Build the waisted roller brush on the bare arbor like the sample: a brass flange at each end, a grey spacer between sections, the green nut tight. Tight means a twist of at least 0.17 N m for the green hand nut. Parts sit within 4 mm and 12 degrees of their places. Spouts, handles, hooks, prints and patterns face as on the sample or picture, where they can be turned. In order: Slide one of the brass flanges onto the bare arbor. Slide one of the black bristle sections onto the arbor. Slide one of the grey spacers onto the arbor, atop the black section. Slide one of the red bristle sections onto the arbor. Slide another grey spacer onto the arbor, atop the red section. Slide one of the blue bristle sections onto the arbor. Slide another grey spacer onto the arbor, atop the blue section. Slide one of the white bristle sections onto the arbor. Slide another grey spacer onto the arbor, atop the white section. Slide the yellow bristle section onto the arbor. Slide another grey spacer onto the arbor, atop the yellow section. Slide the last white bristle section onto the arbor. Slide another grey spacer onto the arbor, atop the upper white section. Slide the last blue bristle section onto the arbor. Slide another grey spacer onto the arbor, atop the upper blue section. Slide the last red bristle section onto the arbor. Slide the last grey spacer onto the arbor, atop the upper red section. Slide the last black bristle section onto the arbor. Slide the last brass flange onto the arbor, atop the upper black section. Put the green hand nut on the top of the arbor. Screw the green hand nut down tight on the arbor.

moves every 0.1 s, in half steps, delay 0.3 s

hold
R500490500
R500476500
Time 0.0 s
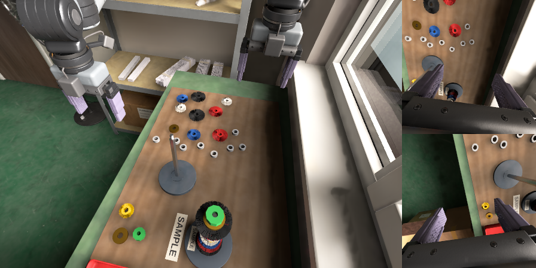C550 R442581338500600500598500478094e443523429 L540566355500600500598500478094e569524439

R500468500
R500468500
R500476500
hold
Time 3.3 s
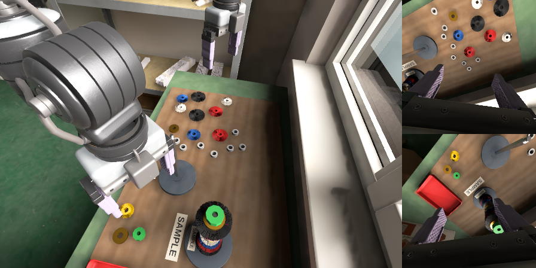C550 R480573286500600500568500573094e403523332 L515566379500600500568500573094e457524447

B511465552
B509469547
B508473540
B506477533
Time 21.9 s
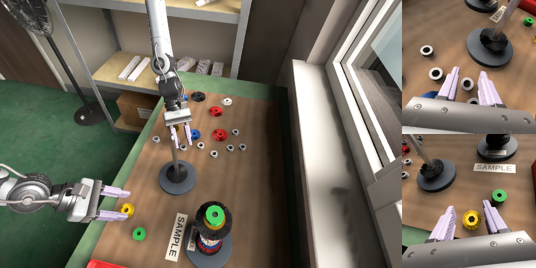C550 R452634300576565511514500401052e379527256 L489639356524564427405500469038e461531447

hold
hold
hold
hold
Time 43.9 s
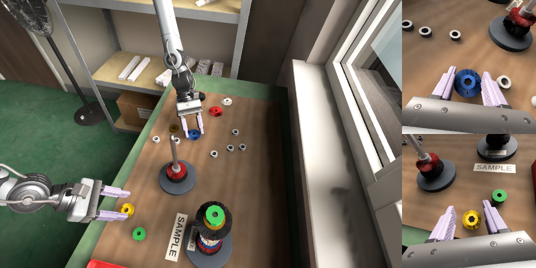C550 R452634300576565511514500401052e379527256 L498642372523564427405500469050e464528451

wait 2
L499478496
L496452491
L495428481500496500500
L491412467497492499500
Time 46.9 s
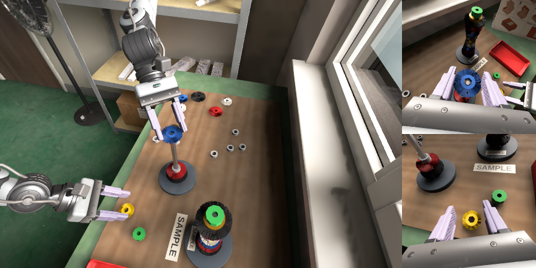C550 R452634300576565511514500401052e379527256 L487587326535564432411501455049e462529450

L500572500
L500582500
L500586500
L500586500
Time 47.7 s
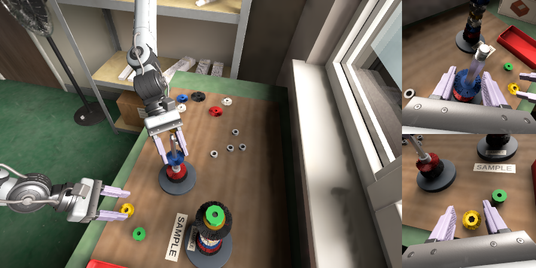C550 R452634300576565511514500401052e379527256 L487615325535564432411500455049e459534440

hold
hold
hold
hold
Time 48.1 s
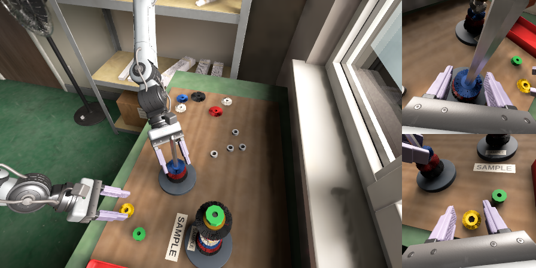C550 R452634300576565511514500401052e379527256 L487625326535564431411500455065e457536435

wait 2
L495492519
L489484543501500502473
L492488572
L500496588500498500500e493474569
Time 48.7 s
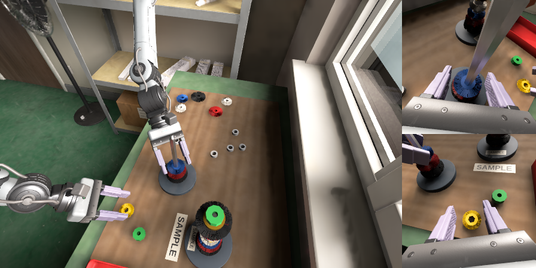C550 R452634300576565511514500401052e379527256 L487625326535564431411500455065e457536435

L501510596
L497524596
L493536591
L487542582500498500500
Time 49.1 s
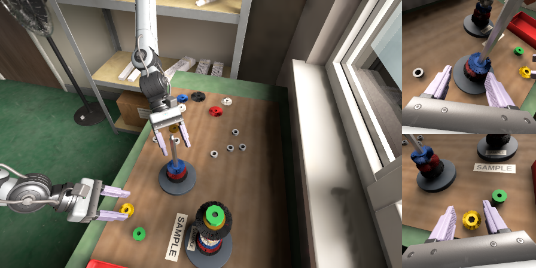C550 R452634300576565511514500401052e379527256 L485623342535565432411500454058e457532447

L484542558
L486538531
L495522510
hold
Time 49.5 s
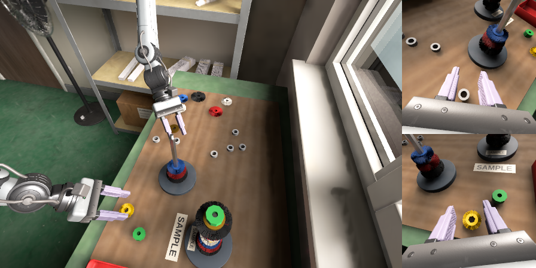C550 R452634301576565511514500401052e379527256 L483631361535565432411500453038e455528456

hold
hold
L499514498
L499528498
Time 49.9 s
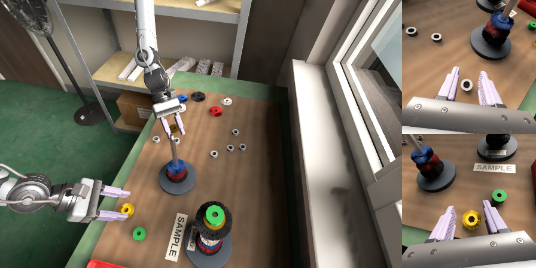C550 R452634300576565511514500401052e379527256 L482635364536565432412500453038e453528455

L499532498
L500530500500500500477
L500520500
hold
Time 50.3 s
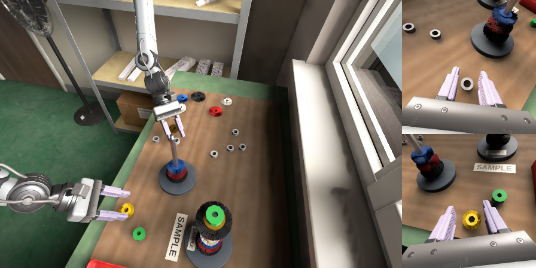C550 R452634300576565511514500401052e379528256 L482639364536565432412500453038e453530453

L500502500
hold
hold
L500500500
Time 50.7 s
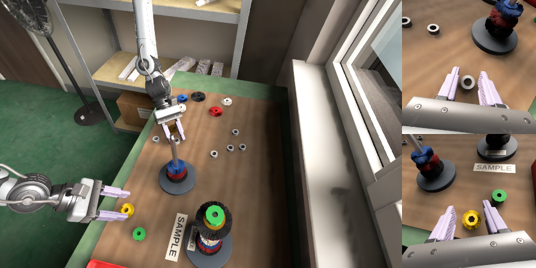C550 R452634300576565511514500401052e379527256 L482642363536565432412500453038e452532449

hold
hold
hold
L499480498
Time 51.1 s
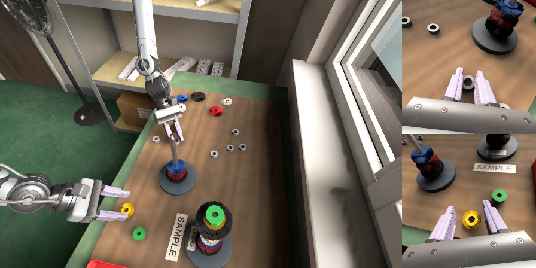C550 R452634300576565511514500401052e379527256 L482642363536565432412500453024e452532449

L500456494
L503436486
L505422474
L505414464497500499500
L505412459
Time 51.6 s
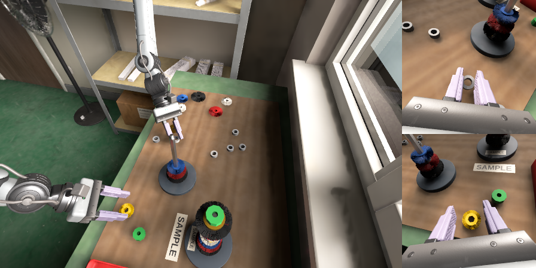C550 R452634300576565511514500401052e379527256 L482638363536565433412500453024e453530453

L504412455
L506414455500500500500
L505416453
L506418450
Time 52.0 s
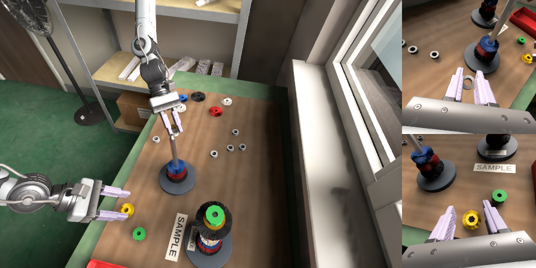C550 R452634300576565511514500401052e379527256 L483619356536564432412500453024e456525460

L507418448
L507422446
L506428440
L508438439
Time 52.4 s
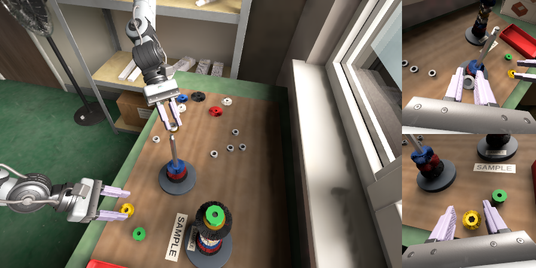C550 R452634300576565511514500401052e379527256 L484600345536564432412500453024e459523462

L506460444
L505484457e496520467
L501496476
hold
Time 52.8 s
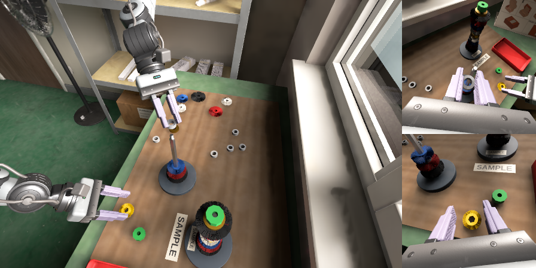C550 R452634300576565511514500401052e379528256 L486585333536564432412500453024e462525457

hold
hold
L500508496
L503516492
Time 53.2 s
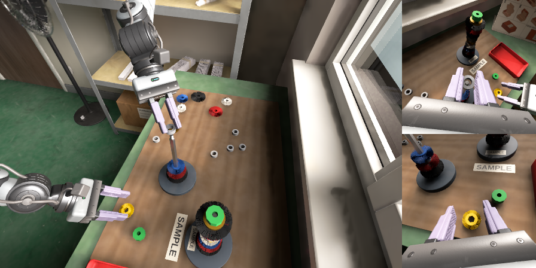C550 R452634300576565511514500401052e379527256 L486582327536564432412500453024e461528452

L502520493
L502522499
L500524500
L500528500
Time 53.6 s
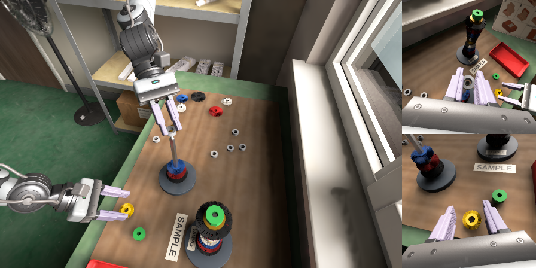C550 R452634300576565511514500401052e379527256 L486584326536564432412500453024e461529451

L500540500
L498554501
L498566501
L500576500
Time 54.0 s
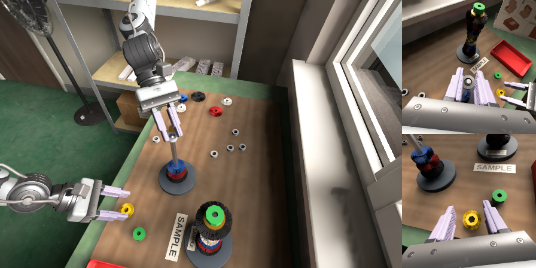C550 R452634300576565511514500401052e379527256 L487590326536564432412500453024e461530449

L500580500
L500580500
L500574500
L500564500500500500514
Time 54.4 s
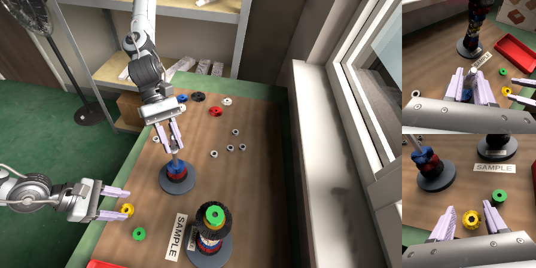C550 R452634300576565511514500401052e379527256 L487604326536564432412500453024e459532445

L501540502
L499516503
hold
hold
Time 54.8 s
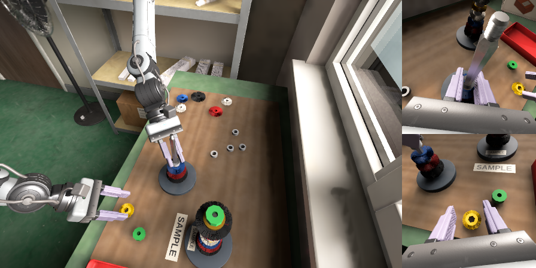C550 R452634300576565511514500401052e379527256 L487620325536564432412500453024e457535437

L500500500
hold
hold
hold
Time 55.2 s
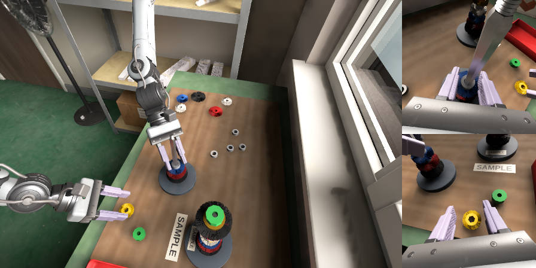C550 R452634300576565511514500401052e379527256 L487622326536564432412500453038e457536436

L494492517
L490484540500500500521
L491488570500502500500
L498492589500504500500
L502500598500504500500
L503506600500506500500
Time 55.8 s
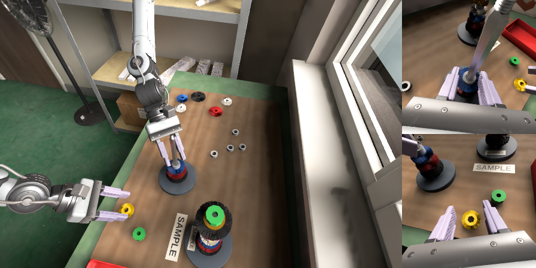C550 R452634300576565511514500401052e379527256 L485620330536564432412500453038e457534441

L500510599500508500500
L500512599500508500500
L500514599500506500500
L498518600500506500500
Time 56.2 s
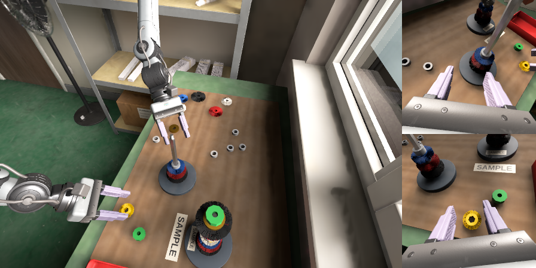C550 R452634300576565511514500401052e379527256 L485620351534564431410500456059e459526457

L496518600500508500500
L496520598500508500500
L496522598500506500500
L495522597500506500500
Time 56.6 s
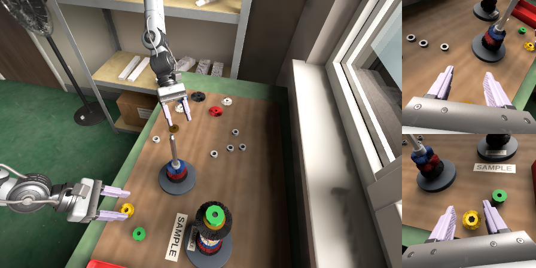C550 R452634300576565511514500401052e379527256 L486623373530564430408500461059e460518467

L494526595500506500500
L493528586500506500500
L491530564
L492528540500502500500
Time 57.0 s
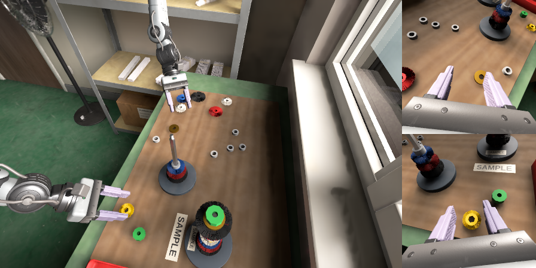C550 R452634300576565511514500401052e379527256 L485628394526564428406500466059e460512474

R499500498 L494516517
hold
hold
hold
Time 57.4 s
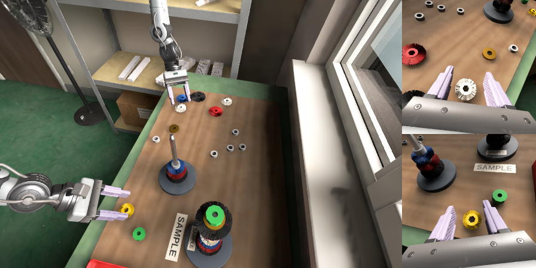C550 R452634301576565511514500401052e379527256 L483634409524564427405500469059e459513473

L500500500500494500500
L501500502500488500500
L500502500500484500500
L502502499500482500500
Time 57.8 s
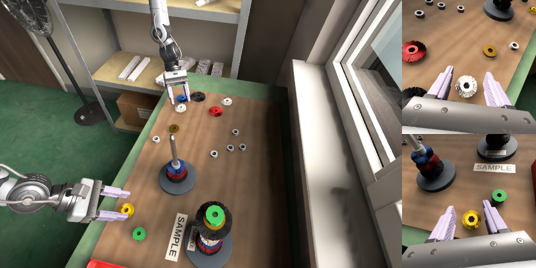C550 R452634300576565511514500401052e379527256 L483634410524564427405500469059e458513473

L500500500500482500500
L501502502500486500500
L500514500
L502526499
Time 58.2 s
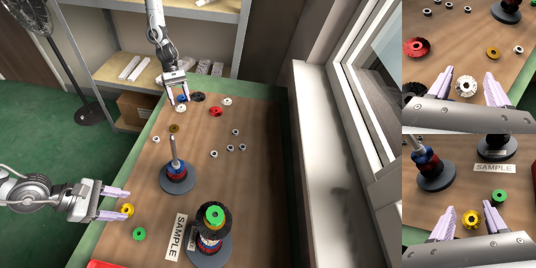C550 R452634300576565511514500401052e379527256 L483635410531564430409500459059e455514473

L502532499
L500530500500500500479
L500518500
L500508500
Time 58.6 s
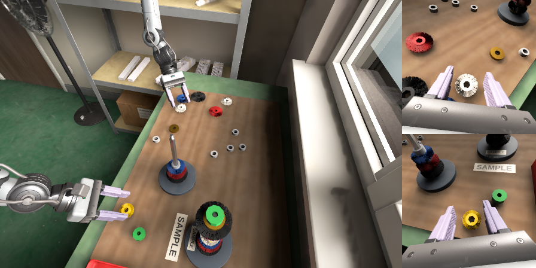C550 R452634300576565511514500401052e379527256 L483638410536564432412500453059e452517471

hold
hold
hold
hold
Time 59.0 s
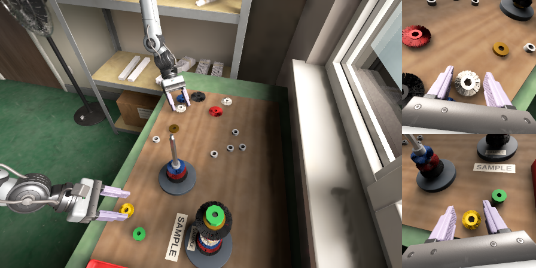C550 R452634300576565511514500401052e379527256 L483642410536564432412500453054e451521467

hold
L500478494502500499490
L500454483
L502436463500506500500
L503424441497512499500
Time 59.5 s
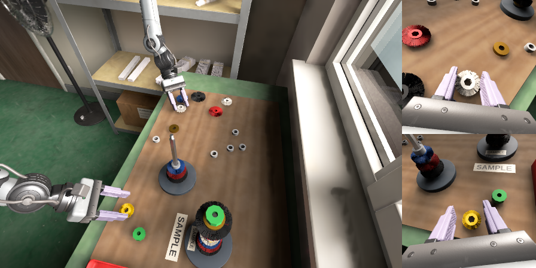C550 R452634300576565511514500401052e379527256 L483642410536564432412500453045e451521467

L504422428497516499500e529460530
L502426422498518501500
L502430418500518500500
L503432415500518500500
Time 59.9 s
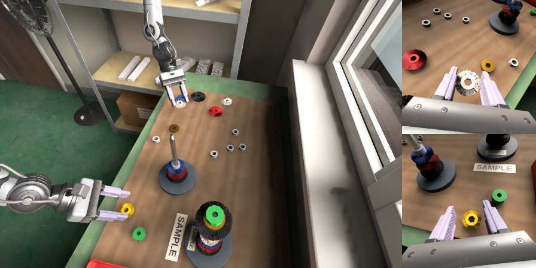C550 R452634300576565511514500401052e379527256 L483627400532564431409501458045e456512475

L502436413500520500500
L502436413500520500500
L504438412498518501500
L504440412499518503500
